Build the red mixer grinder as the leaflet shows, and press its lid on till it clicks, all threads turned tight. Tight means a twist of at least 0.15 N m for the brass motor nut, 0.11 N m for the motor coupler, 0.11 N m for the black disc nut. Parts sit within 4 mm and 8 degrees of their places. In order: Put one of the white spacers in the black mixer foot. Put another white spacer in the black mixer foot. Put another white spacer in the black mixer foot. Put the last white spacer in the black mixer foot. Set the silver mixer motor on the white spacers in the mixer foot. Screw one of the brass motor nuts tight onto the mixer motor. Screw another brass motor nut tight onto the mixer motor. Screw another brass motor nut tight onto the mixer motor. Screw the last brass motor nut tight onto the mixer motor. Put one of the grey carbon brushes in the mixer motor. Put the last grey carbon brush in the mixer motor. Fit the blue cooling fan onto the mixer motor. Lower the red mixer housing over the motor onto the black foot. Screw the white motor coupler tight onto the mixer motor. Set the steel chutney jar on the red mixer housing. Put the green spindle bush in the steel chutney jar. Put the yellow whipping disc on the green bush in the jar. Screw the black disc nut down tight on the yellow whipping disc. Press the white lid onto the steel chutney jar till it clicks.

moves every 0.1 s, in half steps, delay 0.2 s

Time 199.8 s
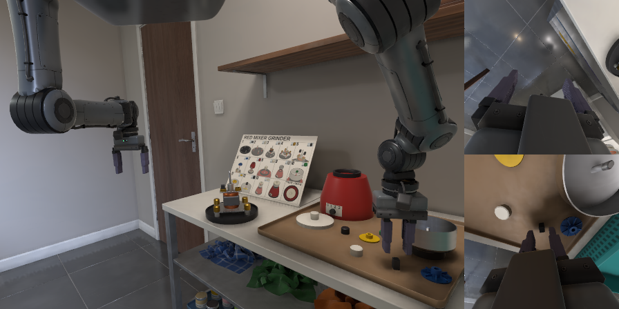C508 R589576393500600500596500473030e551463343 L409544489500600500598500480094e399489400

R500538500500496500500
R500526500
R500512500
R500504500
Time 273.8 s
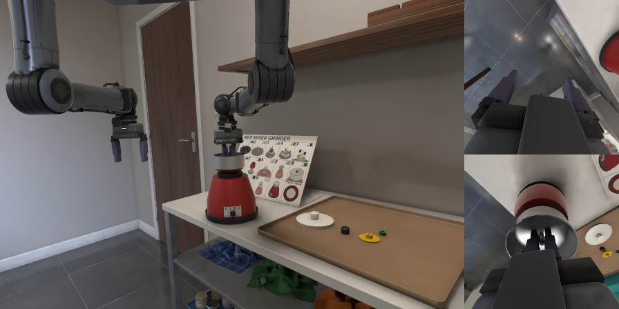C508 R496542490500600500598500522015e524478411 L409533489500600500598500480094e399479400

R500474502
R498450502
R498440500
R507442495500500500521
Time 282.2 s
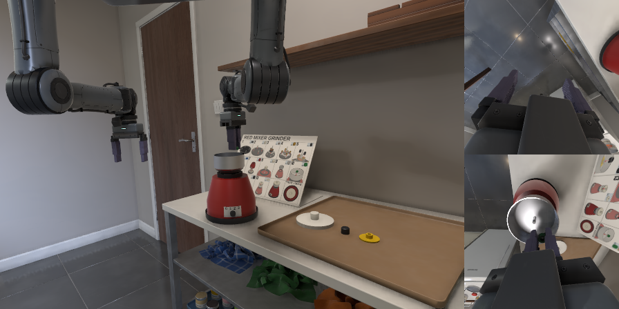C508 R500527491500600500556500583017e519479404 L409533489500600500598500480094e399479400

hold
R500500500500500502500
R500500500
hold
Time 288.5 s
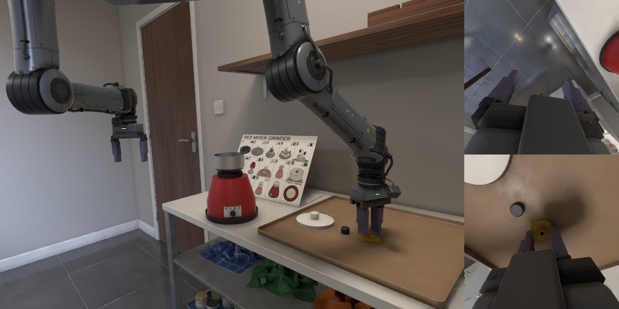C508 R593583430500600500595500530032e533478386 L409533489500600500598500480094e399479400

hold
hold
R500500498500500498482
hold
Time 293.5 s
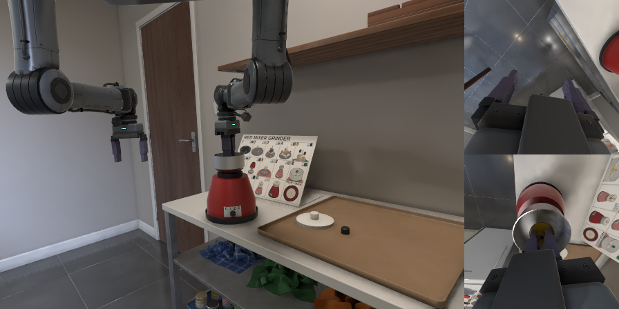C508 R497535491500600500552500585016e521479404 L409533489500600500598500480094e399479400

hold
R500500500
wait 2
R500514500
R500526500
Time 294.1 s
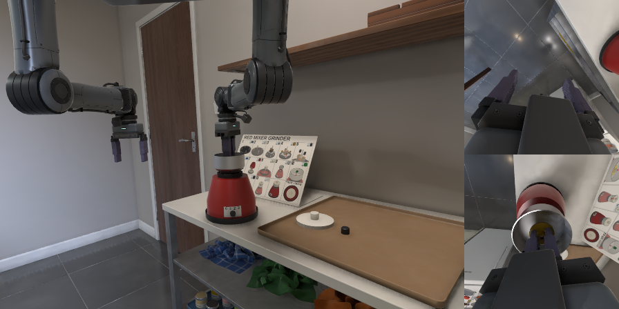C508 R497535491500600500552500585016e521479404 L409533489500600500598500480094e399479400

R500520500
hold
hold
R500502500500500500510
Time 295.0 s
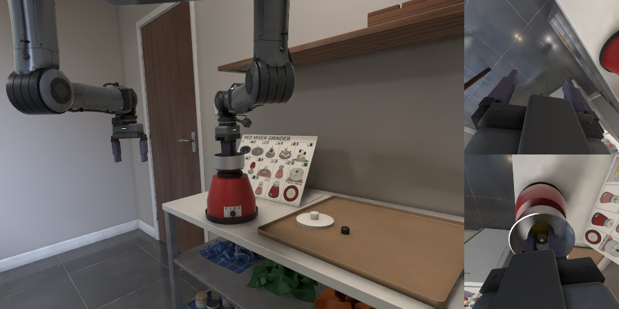C508 R497539491500600500552500585026e522479405 L409533489500600500598500480094e399479400

R500462500 L499498506524508501500
R504426497500502500516 L500494512546516502500
R531436478500506500500 L501492510554518505500
R563466462500510500500 L500490514556518507500
R585490448500514500500 L503490510556518507500
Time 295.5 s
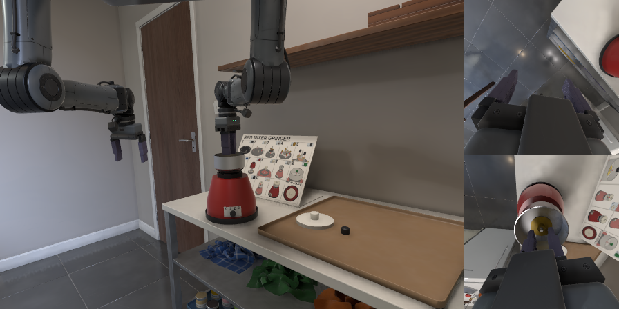C508 R498529490500600500553500585026e520479404 L409532491500598522596506473094e399478392

R590504445500516500500 L505488509556518507500
R590522445498516498500 L513486506554520505500
R587536449500516498500 L526486503552522501500
R585548450500516500500 L543490495545526492500
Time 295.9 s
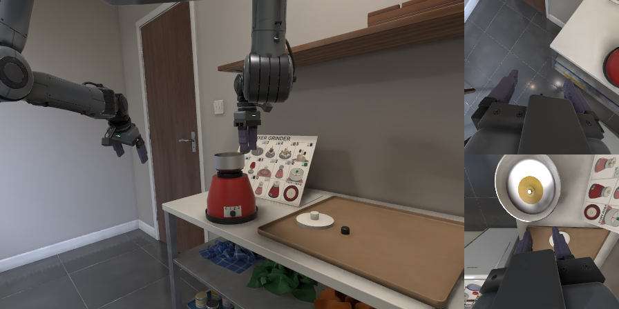C508 R516528479499600500562500579042e519479391 L410530493500581559591524466094e395474375

R581556452500516500500 L558492485538528485500
R577560453500514500500 L573492479529530480500
R579560454500514498500 L584496472520534472500
R579560454500514498500 L587498469512534469500
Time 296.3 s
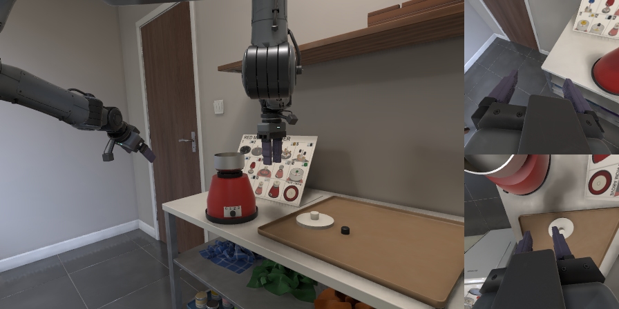C508 R534539468499600500571500571042e519477381 L420528492519558579586530458094e388468365

R578560456500514500500 L587500467508534467500
R579560454500514500500 L589500467508534467500
R579560454500514498500 L585498467510532467500
R579560454500514498500 L585496467513530465500
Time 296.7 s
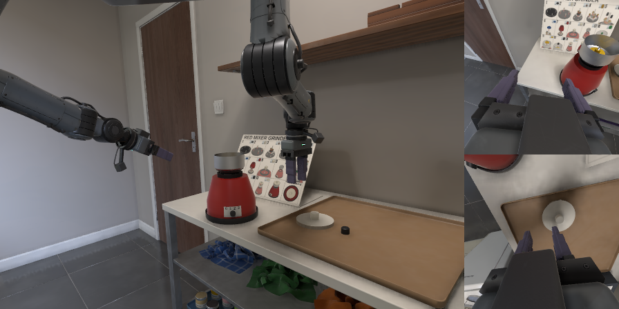C508 R552552458499600500578500563042e519476377 L440527485551542575578515439094e381467366

R579560454500514500500e515504512 L585496467514530466500
R578560456500514500500e520504517 L586494471516528466500
R574560457500512500500 L588494477516524466500
R561554463500510498500 L585494495511518473500
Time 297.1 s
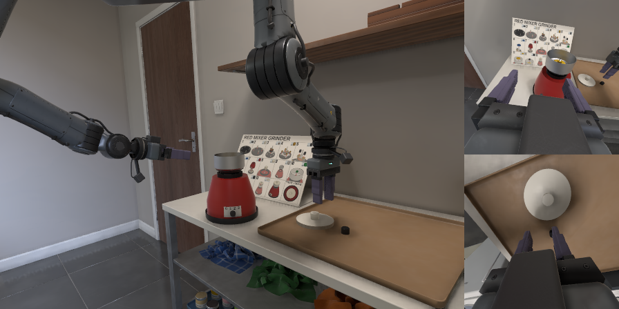C508 R569566447499600500584501554042e522477379 L459526477575518564564504424094e379470374

R542544475500508498500 L577496516508510485500
R520526488 L563498528
L551500531500502498500
L530500520
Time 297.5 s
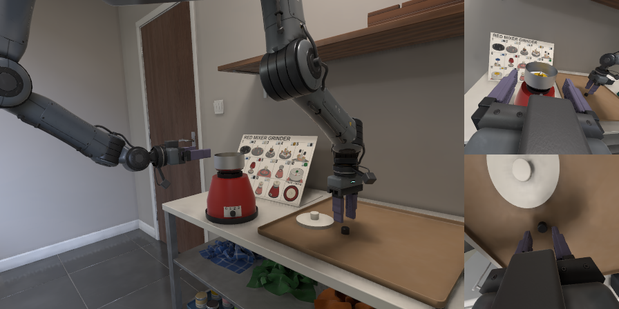C508 R580577440500600500588500548042e529477382 L476525478583500556556500417094e386476386

hold
hold
hold
R500522500500500500496
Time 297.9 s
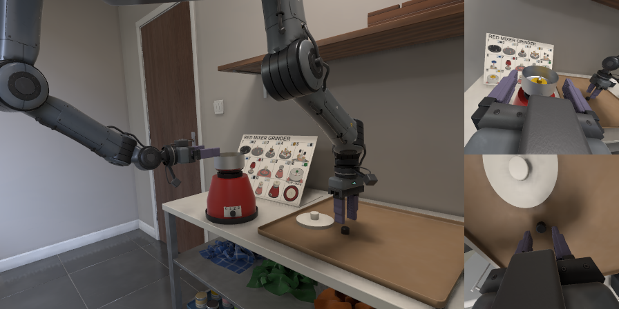C508 R581577440500600500588500548042e530477382 L482525481583500555555500417094e391477391

R498542500
R498540500
R498528500
R500514500
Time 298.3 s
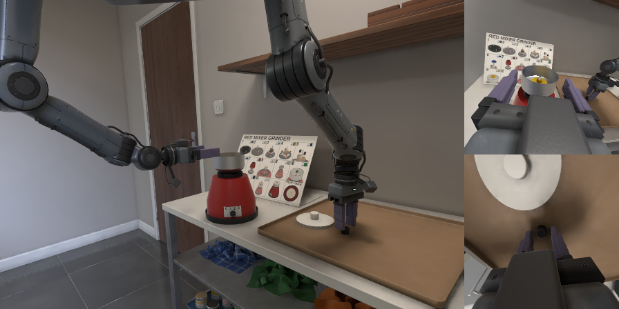C508 R580583440500600500588500548038e532478384 L482525481583500556556500417094e391477391

R500504500
hold
R500500500500500500481
R500500500
hold
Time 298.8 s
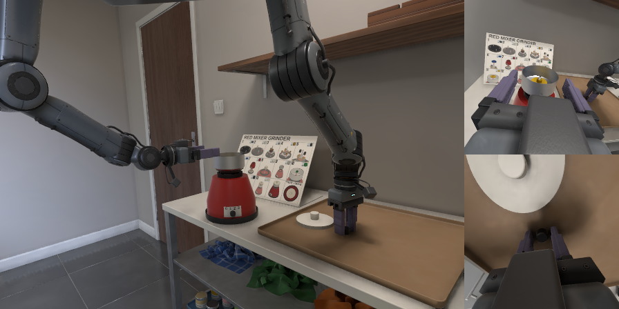C508 R580586440500600500588500548038e534478385 L482525481583500556556500417094e391477391

hold
hold
hold
R500500500500500500495
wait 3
Re524496489
Re544492484
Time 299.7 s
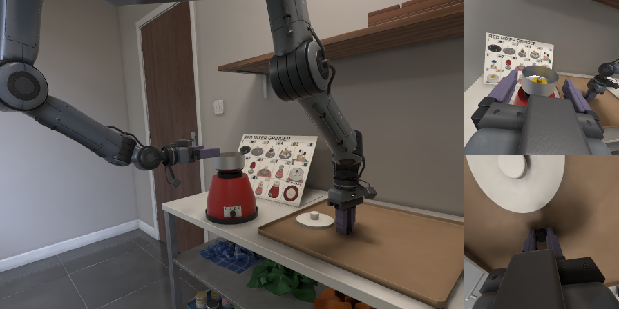C508 R580586440500600500588500548023e534478385 L482525481583500556556500417094e391477391

Re548490484
Re548488488
Re547486492
R500500500e549486494
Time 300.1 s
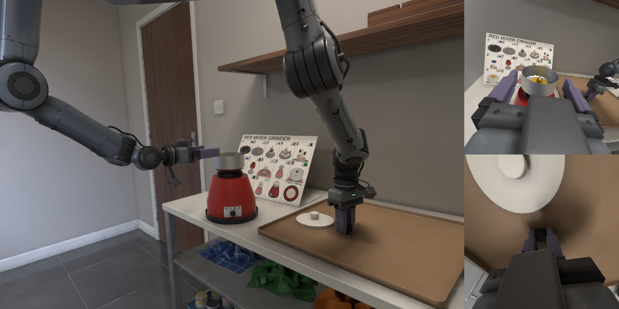C508 R580586440500600500588500548023e541476382 L482525481583500555555500417094e391477391

Re549484496
Re548484500
Re550482502
Re550480506
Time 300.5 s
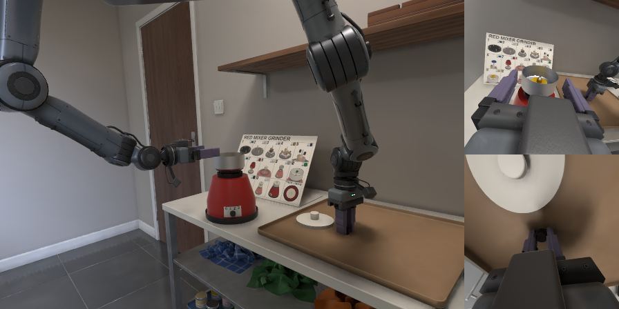C508 R580586440500600500588500548023e554472381 L482525481583500555555500417094e391477391

Re547480508
Re547480512
Re547478514
Re544478518
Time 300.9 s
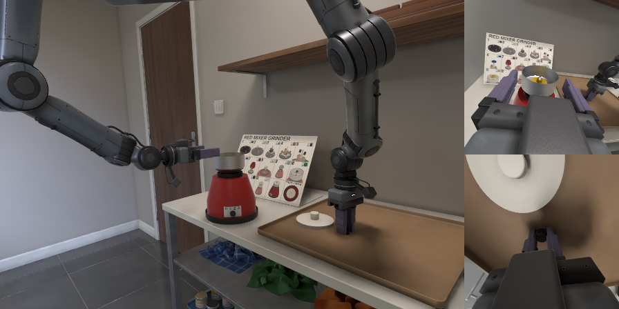C508 R580586440500600500588500548023e562469381 L482525481583500556556500417094e391477391

Re542478521
Re539476523
Re537478525
Re535478525
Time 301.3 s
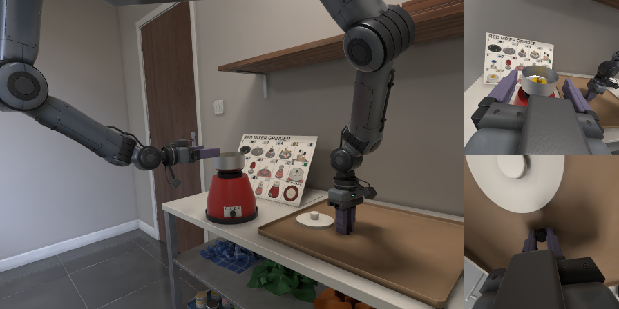C508 R580586440500600500588500548023e572464385 L482525481583500556556500417094e391477391

Re533478528
Re528478530
R498500502e526480530
Re524480531
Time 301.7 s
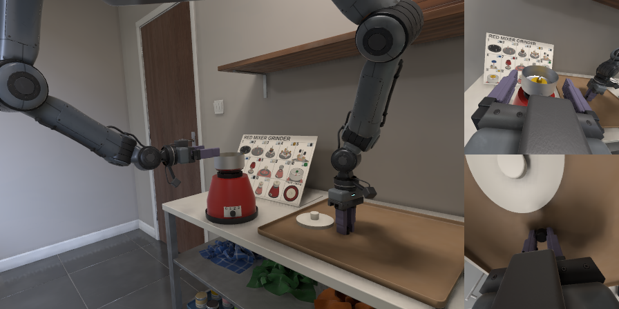C508 R580586440500600500588500548023e581457392 L482525481583500556556500417094e391477391

Re522480531
R500490500
R498476500500498500500
R483458508500478500500
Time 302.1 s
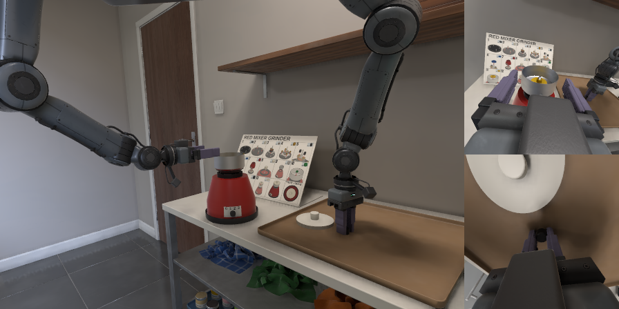C508 R580586441500600500588500548023e586453397 L482525481583500556556500417094e391477391

R460442525500452500500
R443434537500430500500
R432434542498420500500
R430436541498416500500
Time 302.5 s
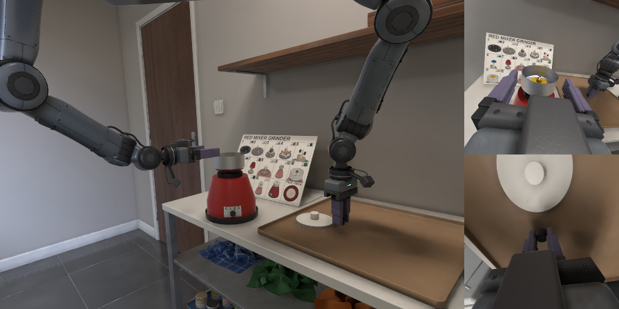C508 R576577443500600500578499563023e590448397 L482525481583500555555500417094e391477391

R430436543500414502500
R428438543500414502500
R428438543500414500500
R428436543500414500500
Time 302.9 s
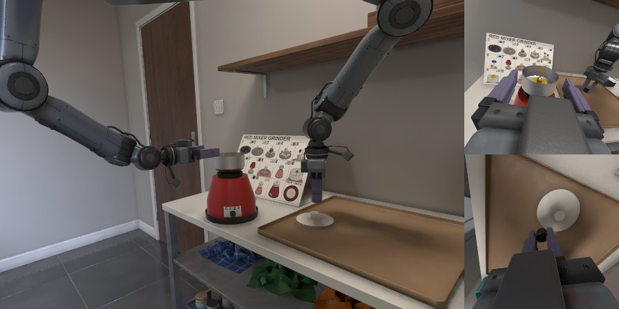C508 R561562452500600500525500597023e594443404 L482525481583500556556500417094e391477391

R430436543500414500500
R428438543498414500500e482504562
R428438543498414500500e478500574
R428438545500414500500e472500573
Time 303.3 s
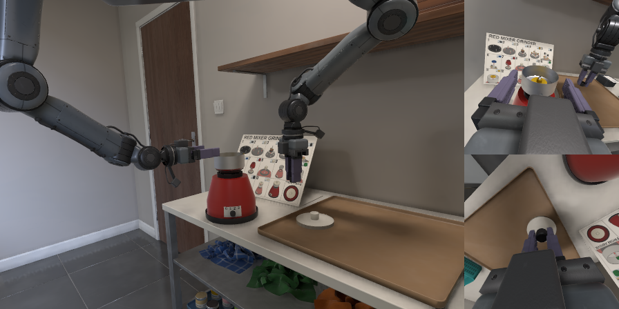C508 R545548461500600501460499592023e592443414 L482525481583500556556500417094e391477391

R428438543500414500500e468498577
R424442543500412500500e465478596
R423448547500410500500e461454616
R423462549498408500500e450440621
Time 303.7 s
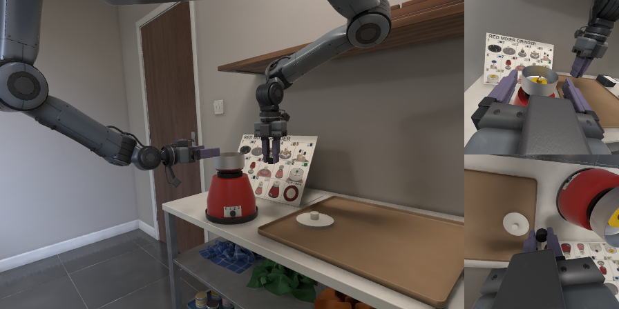C508 R529534471500600500412500547023e587443430 L482525481583500556556500417094e391477391

R423478549498406500500e439462597
R421490548500404500500e432482576
R422498544500406500500e426472575
R434504540500420500500e434472562
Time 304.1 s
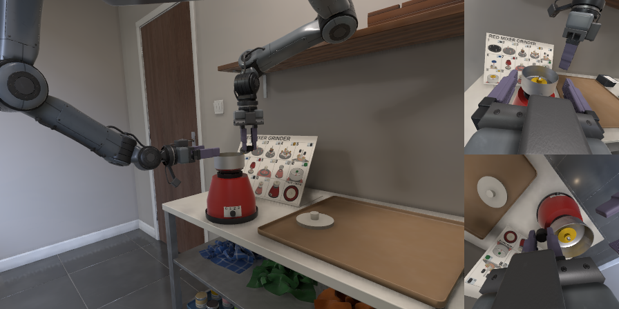C508 R512526481500600500402500478023e576434454 L482525481583500556556500417094e391477391

R452512532500438500500e447488538
R472514515500464502500
R489506507
hold
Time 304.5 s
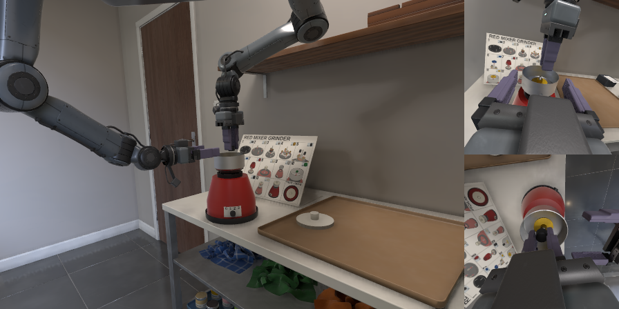C508 R497527490501600499435500424023e560430467 L482525481583500556556500417094e391477391

hold
R500510500
R500520500
R500524500
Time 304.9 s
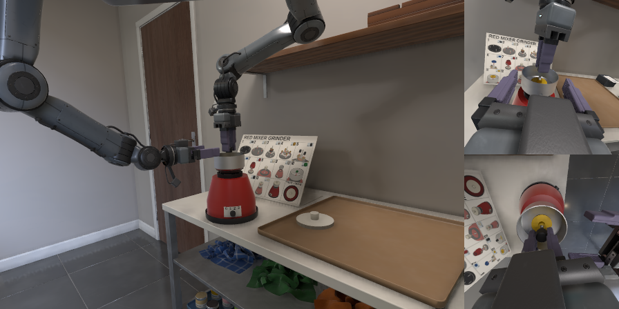C508 R497528491500600500436500423023e560430467 L482525481583500556556500417094e391477391

R500524500
R500522500
R500516500
R500508500
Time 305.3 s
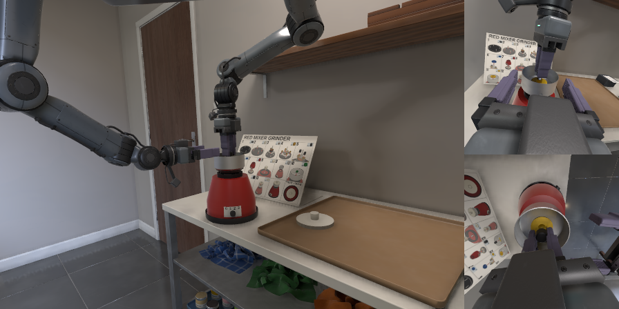C508 R497533491500600500436499423023e558432466 L482525481583500556556500417094e391477391

R500504500
hold
hold
R500504500502548500500
R500506500502598500500
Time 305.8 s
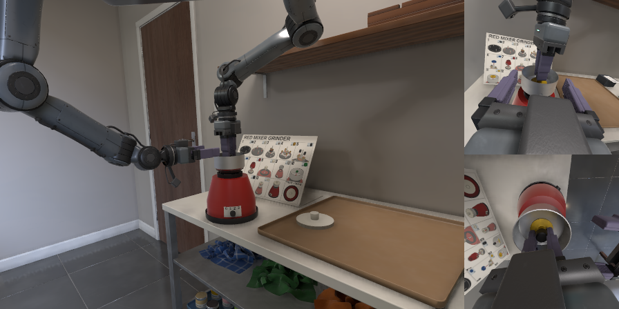C508 R497534491500600500436500423023e558433466 L482525481583500556556500417094e391477391

R500506500500614500500
R500506500500616500500
R500506500500618500500
R500506500500616500500
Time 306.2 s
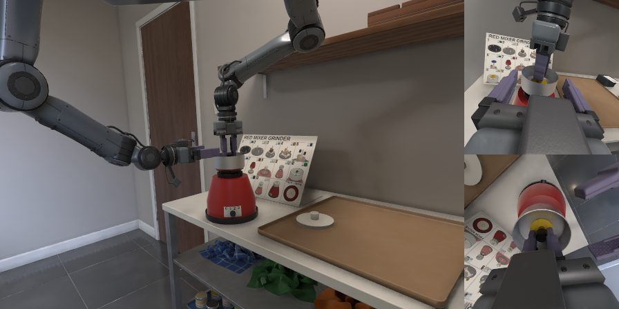C508 R497534491500600500402500480023e559437463 L482525481583500555555500417094e391477391

R500506500500616500500
R500506500500618500500e499510494
R500506500500618500500e498502500
R500506500500616500500e500500500
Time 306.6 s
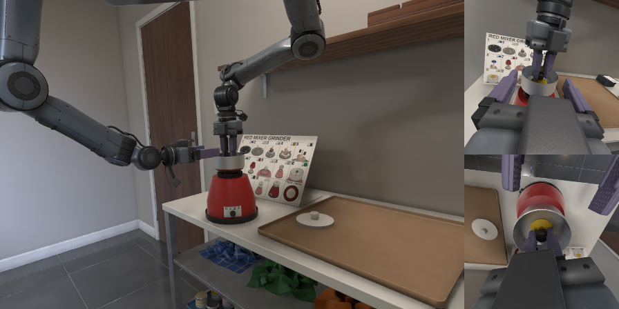C508 R497534491500600500422500562023e559443459 L482525481583500555555500417094e391477391

R500506500500616500500e499506496
R500506500500618500500e500504498
R500506500500618500500e500500500
R500506500500616500500e500502498
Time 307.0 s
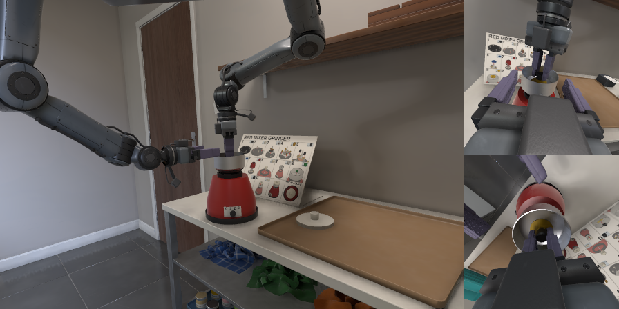C508 R497534491500600500498500600023e559443459 L482525481583500556556500417094e391477391

R500506500500616500500e500500500
R500506500500618500500e501504496
R500506500500618500500e501502496
R500506500500616500500e501506496
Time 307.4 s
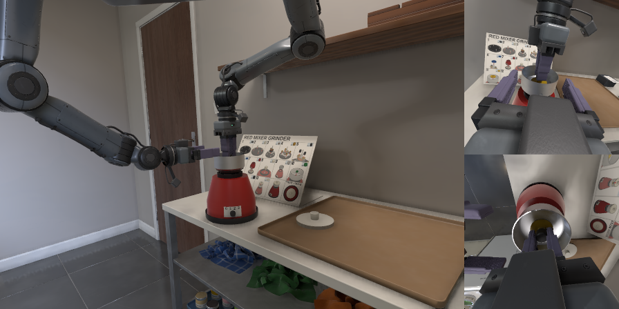C508 R497534491500600500575500566023e559443459 L482525481583500556556500417094e391477391

R500506500500616500500
R500506500500608500511
R500506500500570500500
hold
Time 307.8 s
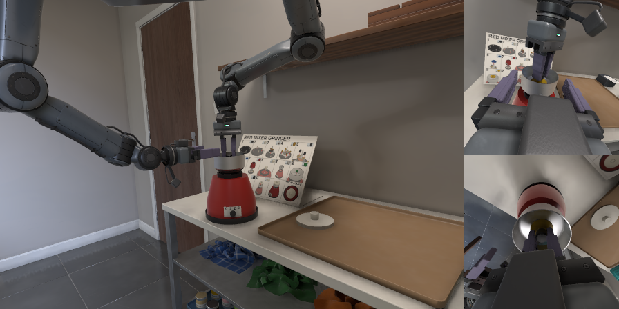C508 R497534491500600500599500485023e558445458 L482525481583500555555500417094e391478391

hold
hold
hold
hold
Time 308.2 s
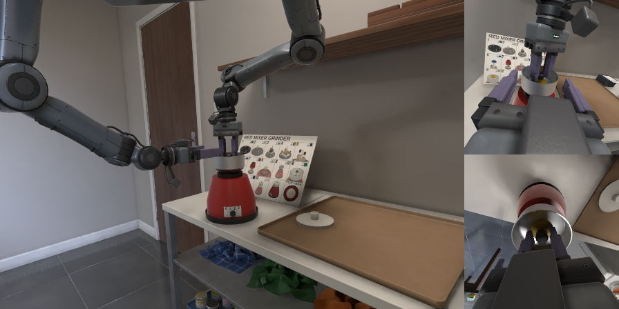C508 R497535491500600500594500466034e558447456 L482525481583500556556500417094e391478391

hold
R500496500500456500500 L523502513
R500494500500410500500e506474517 L543502528
R503494504502394500500 L554502535
R502498502500392500500 L548504532
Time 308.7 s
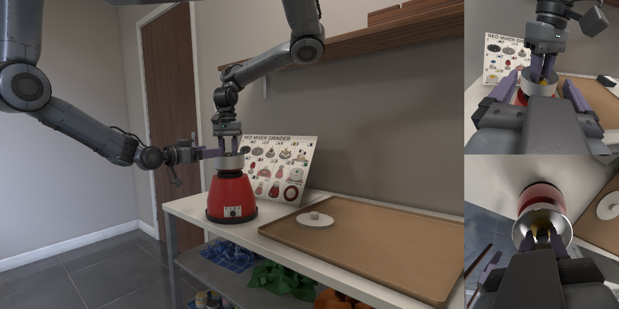C508 R497535491500600500600500498034e558444458 L486525484583500555555500417094e394478394

R498502498498392500500 L535508523
R498500500500392500500 L523510513
R500500500500392500500e501472520 L511512505
R500500498500392500500 L504512502
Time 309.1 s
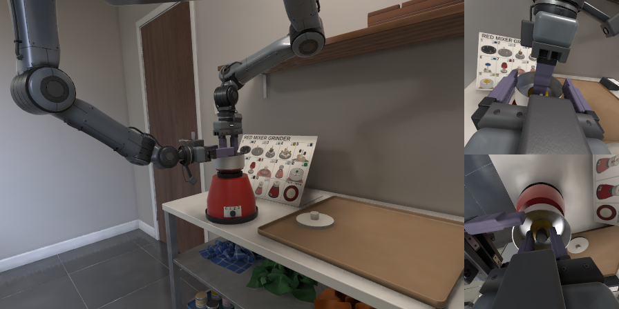C508 R497535491500600500576500564034e559441461 L494527489583500555555500417094e400479400

R500500500500392500500 L498510500
R500500498500392500500
R500500500500394500500e493470519
R500500500500392500500
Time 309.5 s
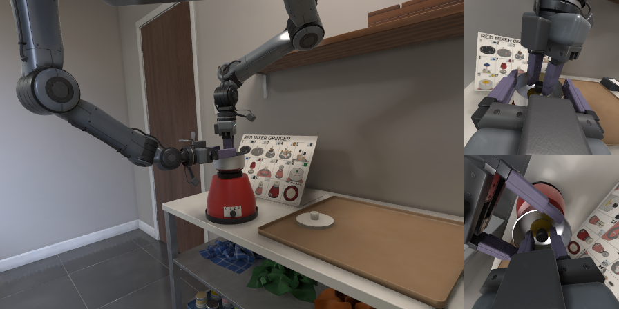C508 R497535491500600500505500600034e559435464 L495527490583499555555500417094e401479402

R500498500500392500500
R500500498500392500500
R500500500500392500500
R500500500500392500500
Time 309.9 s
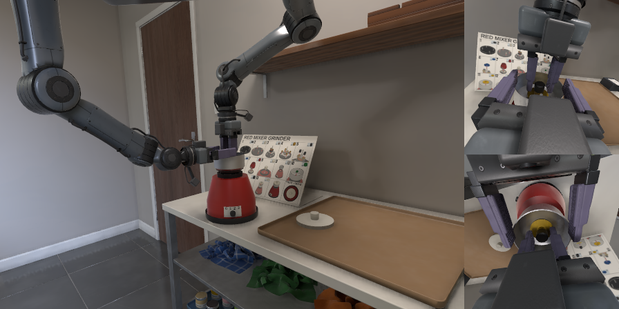C508 R497535491500600500423500564034e557428469 L495527490583499555555500417094e402479402

R500500500500394500500e485466520
R500500500500394500500
R500498500500392500500
R500500498500400500500
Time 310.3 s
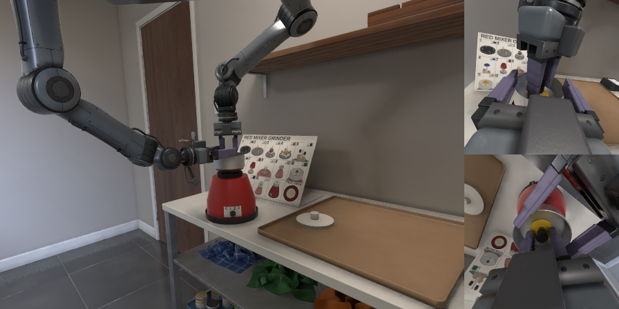C508 R497535491500600500401500488034e554421473 L495527490583499555555500417094e401479402

R500500500500438500500
hold
R500500500500498500500
hold
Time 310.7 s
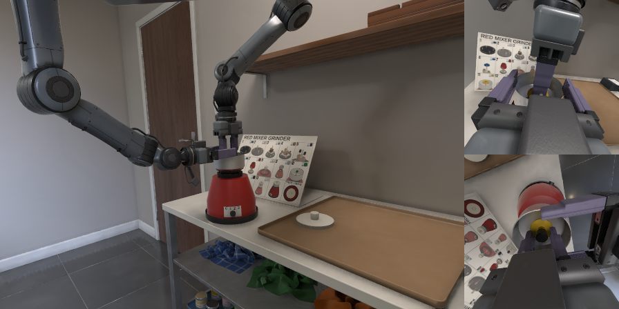C508 R497535491500600500418500443034e552417475 L495527490583499555555500417094e402479402

hold
L498508500
R500500500500500500485 L498506500
hold
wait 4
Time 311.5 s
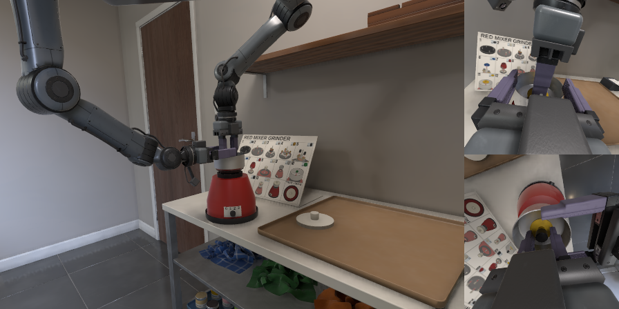C508 R497535491500600500418500443024e552417475 L495527490583499555555500417094e401479402

R500500500500508500500
R500500500500544500495
R500500500500586500500
R500500500500604500500e514526486
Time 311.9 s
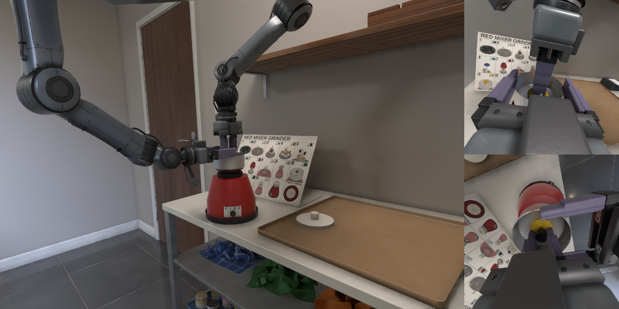C508 R497535491500600500414500449023e552418475 L495527490583499555555500417094e401479402

R500500500500606500500
R500500500500608500500
R500500500500608500500
R500500500500608500500
